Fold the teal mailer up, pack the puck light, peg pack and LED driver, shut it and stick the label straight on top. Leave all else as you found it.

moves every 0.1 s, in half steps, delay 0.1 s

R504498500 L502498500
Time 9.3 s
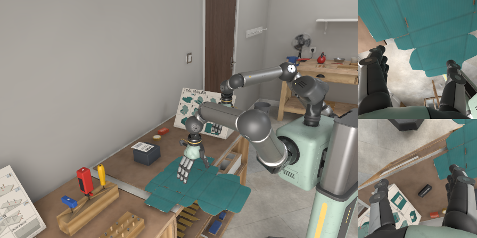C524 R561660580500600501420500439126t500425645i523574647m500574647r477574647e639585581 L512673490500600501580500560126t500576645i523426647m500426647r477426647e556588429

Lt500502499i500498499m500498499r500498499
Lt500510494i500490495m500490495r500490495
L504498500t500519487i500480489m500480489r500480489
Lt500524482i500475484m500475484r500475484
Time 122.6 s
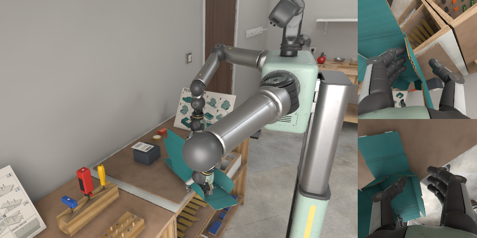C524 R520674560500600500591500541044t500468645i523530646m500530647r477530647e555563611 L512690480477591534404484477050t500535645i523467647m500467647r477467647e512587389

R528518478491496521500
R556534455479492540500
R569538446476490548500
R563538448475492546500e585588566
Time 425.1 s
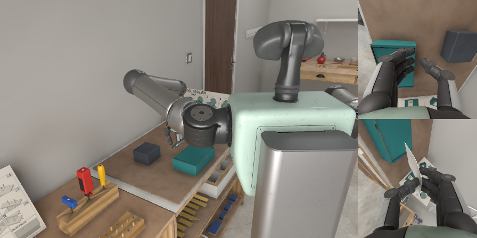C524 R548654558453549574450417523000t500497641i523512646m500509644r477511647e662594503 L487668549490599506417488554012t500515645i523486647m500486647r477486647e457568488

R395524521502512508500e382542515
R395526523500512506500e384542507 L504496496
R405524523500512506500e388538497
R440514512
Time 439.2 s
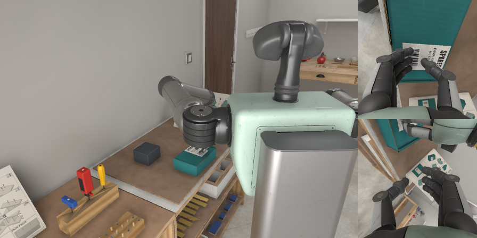C524 R561658563465555576443423530030t500472644i523521646m500520646r477521647e663597503 L523684563490599506417488555020t500518645i523481647m500480648r477480648e487578508

Rt500489500i500513500m500513500r500513500 L467426449t500513500i500491499m500491499r500492499
Rt500488500i500512500m500513500r500512500 L452438441t500513499i500490499m500490499r500491499
Rt500487500i500512500m500512500r500512500 L444446436t500513500i500489500m500489500r500489500
Rt500488500i500511500m500511500r500511500 L440452432t500513500i500488500m500489500r500489500e434462448
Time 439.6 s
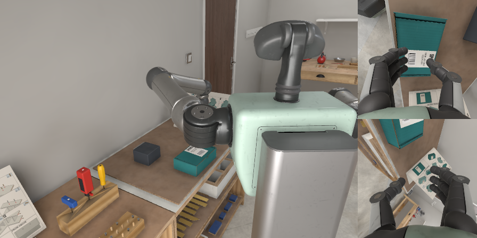C524 R563657562465555576443423529057t500462645i523537647m500537646r477537647e664597502 L516668552490599507417488555044t500531645i523470647m500470647r477470647e474568500

L440456428t500513500i500488500m500488500r500488500e438456442
L440456426t500512500i500489500m500489500r500489500e436468438
L440458428
L444462434
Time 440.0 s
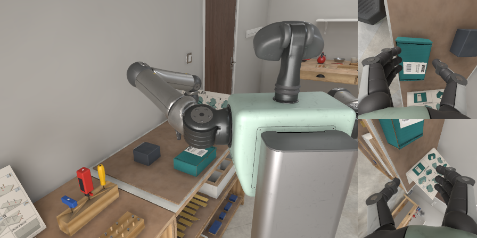C524 R562657563465555576443423529078t500452645i523547647m500547647r477547647e664597502 L503658537490599507417488555071t500545645i523457647m500456647r477456647e458560487

L465476457
R502498498
hold
hold
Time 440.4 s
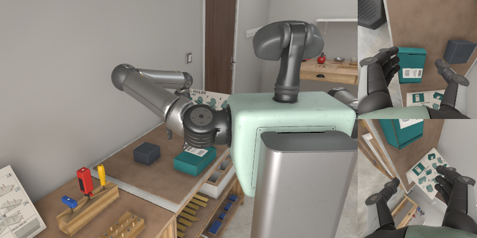C524 R562657562465555576443424529079t500451645i523548647m500548646r477548647e664597502 L494653528490599507417488555079t500549645i523453647m500453647r477453647e449560477

hold
hold
R500496494
R502496494 L500498496
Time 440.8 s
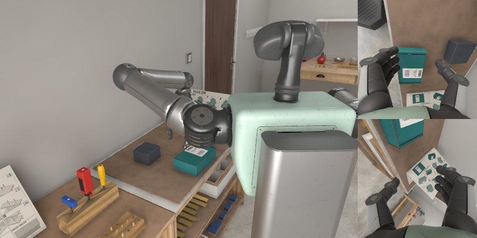C524 R562657563465555576443423530079t500451645i523548647m500548646r477548647e664597502 L495653529490599507417488555079t500549645i523453647m500453647r477453647e450560478

hold
hold
hold
hold
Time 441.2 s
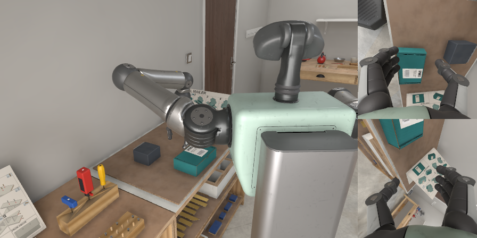C524 R562657562465555576443424529079t500451645i523548647m500548646r477548647e664597502 L494653528490599507417488555079t500549645i523453647m500453647r477453647e450560477

hold
hold
hold
hold
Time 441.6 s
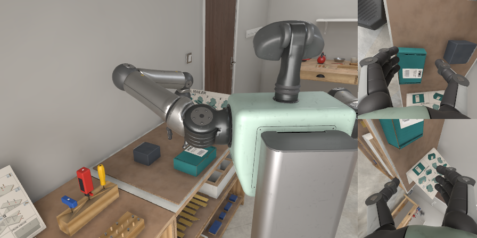C524 R562657562465555576443424529079t500451645i523548647m500548646r477548647e664597502 L494653528490599507417488555079t500549645i523453647m500453647r477453647e450560477

hold
hold
hold
hold
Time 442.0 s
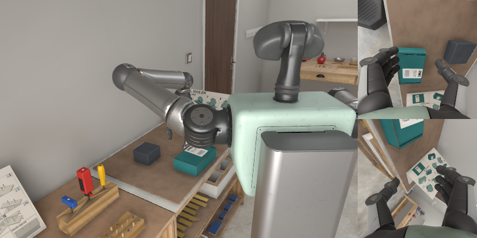C524 R562657562465555576443424529079t500451645i523548647m500548646r477548647e664597502 L494653528490599507417488555079t500549645i523453647m500453647r477453647e450560477

done
